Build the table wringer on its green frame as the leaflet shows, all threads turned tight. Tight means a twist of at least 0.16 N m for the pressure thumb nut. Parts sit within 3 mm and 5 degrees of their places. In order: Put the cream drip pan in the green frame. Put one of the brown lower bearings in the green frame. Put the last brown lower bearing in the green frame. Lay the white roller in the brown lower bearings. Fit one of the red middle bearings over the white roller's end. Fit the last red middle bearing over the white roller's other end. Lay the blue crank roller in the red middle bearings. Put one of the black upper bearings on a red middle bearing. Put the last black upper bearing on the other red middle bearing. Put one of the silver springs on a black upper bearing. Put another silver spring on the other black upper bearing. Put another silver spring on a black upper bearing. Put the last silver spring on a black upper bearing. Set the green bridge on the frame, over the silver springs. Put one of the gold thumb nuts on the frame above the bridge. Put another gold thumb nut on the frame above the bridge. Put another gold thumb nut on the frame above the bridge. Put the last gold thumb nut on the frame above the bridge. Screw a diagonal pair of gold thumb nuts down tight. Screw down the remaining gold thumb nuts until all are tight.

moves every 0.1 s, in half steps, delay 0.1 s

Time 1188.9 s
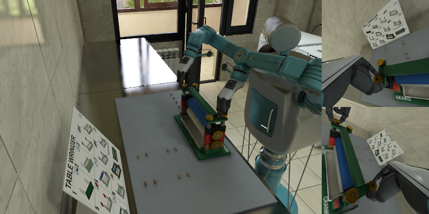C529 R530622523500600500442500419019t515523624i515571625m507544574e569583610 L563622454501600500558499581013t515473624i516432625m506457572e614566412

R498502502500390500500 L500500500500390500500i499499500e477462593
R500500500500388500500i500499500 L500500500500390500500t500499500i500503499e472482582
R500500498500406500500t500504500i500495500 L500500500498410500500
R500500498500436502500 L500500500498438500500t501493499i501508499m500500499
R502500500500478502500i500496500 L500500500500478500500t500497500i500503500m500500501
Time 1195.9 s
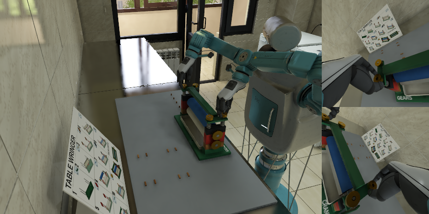C529 R530622524501600501419501441010t514529624i516566625m507543567e566585608 L563622454500600500581500558011t516471624i515434624m507457568e623563408

R498498500498568502500i501485496m500500497 L500498498500564500500t499493499i501507499
R498498500500528500500t502508498i500493498m500500499 L498498500500526500500t499496499i500503499
R498498500500488498500t501500500i500501500m500500502e504498506 L498500500500488500500t500500499i500500499m500500502
R500500500500448498500t500499500 L500500500500448498500t500500499i500499499m500500502
R500500500500412500500t500499500i501502500 L500500500500412498500t500500499i500498500e459446570
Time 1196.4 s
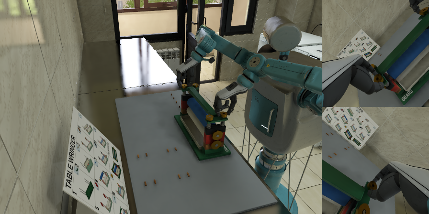C529 R530622523500600500402500482012t514527624i516566625m507543565e565579601 L563622454500600500598500517013t516473624i515433625m507457565e629570398

R500500502500394500500i500501500 L498500500500394500500t501500500
R498500502498390500500 L498500502498390500500e447452595
R498500500498392500500 L500500500498390500500
R498500500500392500500t500499500 L500500500500390500500i500501500
R500500500500390500500t500498500m500500502 L500502498500390500500e454492574
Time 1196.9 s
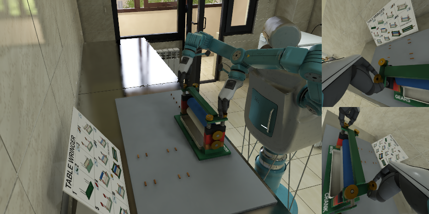C529 R530622523500600500453500412015t514526624i516569625m507544567e566591610 L563622454501600500547500588015t516474624i515431625m507457567e617559419

R500502498500388500500 L500502498500390500500
R500500500500400500500t501500500i499501500m500500507 L500500500498402500500t498498501i500497501m499500508
R500500500500426500500t502507499i500495499m500500505e475504443 L500500500498430500500t499495500i501504500m499500507
R500500498500464502500t502514497i501488497m500500501 L500500500500466500500t500488497i502511498m500500502
R502500500500504502500t502518496i502484496m500500497 L502500500500506500500t502483495i503517495m500500497
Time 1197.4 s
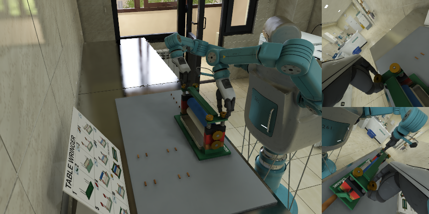C529 R530622523501600500539499408015t515526624i515569625m507543572e557597597 L563622454500600500461500592014t515473625i515430625m506457572e606559433

R502500500500544500500 L502500500500544500500e515490487
R500500500500582500500t501517495i502485496m500500497 L500500500500582500500t502482495i502517495m500500497
R500500500500604500500m500500497 L500500500500604500500m500500497
R500500500500610500500t503516495i502485496m500500497e537468552 L500500500500610500500m500500497e547496434
R500500500500608500500m500500497 L500500498500608500500m500500497
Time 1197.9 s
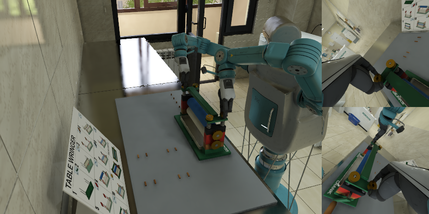C529 R530622523500600500493500400011t514529624i516567625m507543568e562595607 L563622454501600500507500600011t516471624i516433625m506457568e611558427

R500500498498608500500 L500500498502608500500
R500500498498610500500m500500497 L498500500502608500500m500499498e553534409
R500500498500612500500 L498500500500610500500
R498500498500604500500e493446442 L500498500500604500500
R498500498500580500500t504516495m500502499 L500498498500578500500m500499498
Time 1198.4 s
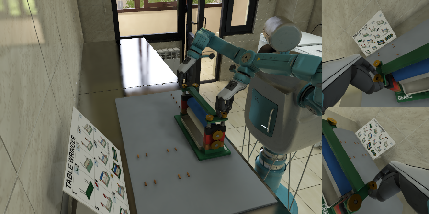C529 R530622523500600500412500452011t514529624i516567625m507543564e566583607 L563622454501600500588500548011t516471624i516434625m506456564e624565405

R498500500500550500500 L498500500500548500500
R498500502500524500500 L498500500500522500500
hold
hold
R498500500500484498500t503516496i501487497 L498500500500482500500t499484495i501514496
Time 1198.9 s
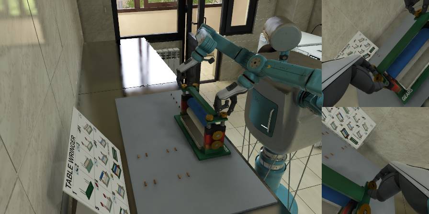C529 R530622523499600500400499491012t514528624i516566625m507545563e565577599 L563622454500600499600500509012t517471624i516434625m506455563e630573396

R498500500500462498500t501507499i500494499 L498500500500462500500t500493498i501506498
R498500500500430500500t499500500i501500500e511530550 L498500502500430498500t501500500i501500500e469452554
R500502500500404500500t499499500i501501500 L498500500500402498500t501501500i501499500
R500500500498392500500t499499500i500502500 L500498500498390500500t501501500i500498500e449442593
R498500500500390500500i500501500 L500500500498390500500t501501500i500498500
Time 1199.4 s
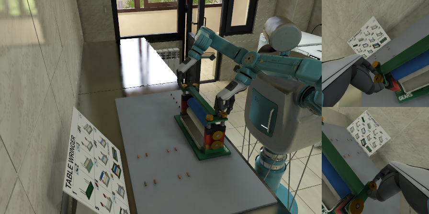C529 R530622523500600501415500447015t515527624i516568625m507545563e567583607 L563622454501600500585499553015t516474624i516432625m506455563e623564406

R498500500500388500500t500499499e480554499 L500500498498390500500
R500502500500386500500t500498500m500500501 L500502498500388500500t500503500i500499500m500501502
R498502500500386500500m500499505 L500502500500386500500t499503500i499500500m500501505e456496574
R500500500500388502500t501501500i499499500m499498511 L500500500498390500500t499497500i499500501m500501511
R502500500498412500500 L500498500498414500500i499502501
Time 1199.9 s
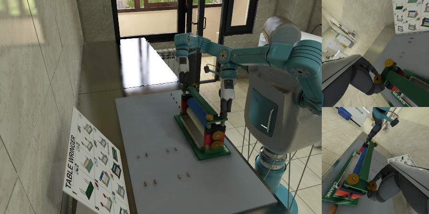C529 R530622523500600500501500400018t514524624i516570625m507545564e561596605 L563622454501600501498499600018t516476624i516430625m506456565e610558428

R500500498500444500500t501508499i500493499m500500504 L500500500500446500500t499496500i499504500m500500506
R500500498500486502500t502514497i502486497m500500498 L500500500500488500500t500497499i500504499
R502500500500524502500t501517495i502483495m500500497 L500500500500524500500t501491498i501508498m500500499
R502500502502564500500m500500497 L502500500500564500500t501485496i502514496m500500497
R500500502502594500500t502517495i502484495m500500497e533480566 L502500500500596500500t501482495i502517495e536486458
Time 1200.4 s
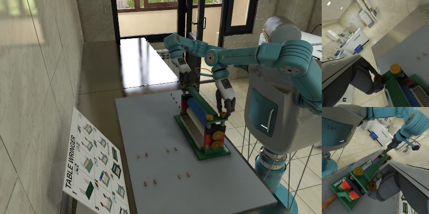C529 R530622523500600499536499407011t515528624i516566625m506543571e558598598 L563622454501600501464500593012t515472624i515433625m506457574e606559433

R500500500500608500500m500500497 L500500500500610502500m500500497
R500500500498612500500t503516495m500500497 L500500500500610502500t501482495i503516495m500500497
R500500500498610500500m500500497 L500500500500608500500t500483495m500500497e550514419
R500500500500608500500 L500500500500608500500t500485496i502515496m500500497
R500500500500610500500t504517495m500501497e505446474 L500500500502610500500i502514496m500500497
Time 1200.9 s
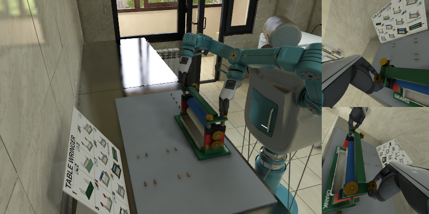C529 R530622523500600500446500416010t514529624i516566625m506543566e565591610 L563622454500600500554500584011t516471624i516434625m506457569e617559417

R500500498500612500500 L500500500502610498500t500486496i502513496m500500497
R500500498500594502500 L500500498500590500500t500487497i502512497m500500497e545552430
R498500500498564502500t503515496i502485496m500501499 L498500500500562500500t500489497i501511497
R498500500498522500500t502507498i501494498 L498500500500522500500t500495499i500505499m500499500
R498500500500486498500t500500499i500501500m500500501 L498500500500484500500t500499500i500499500m500500502
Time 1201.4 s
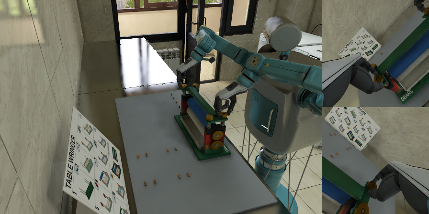C529 R530622523499600500401499485011t515529624i516566625m506545563e565580600 L563622454500600500599500515011t516471624i515434625m507456564e629571397

R500500500500444498500t500499500m500499501 L500500500500444500500t500501500
R500500500500410498500t500499500i500502500 L500500500500410498500i500498500e458444572
R500500502500392500500t500499500i500502500 L498500502500392498500t501501500i500498500
R498500502498390500500e504544534 L498500502498388500500t501502500i500498500
R498500500498392500500 L500500498498390500500e449466593
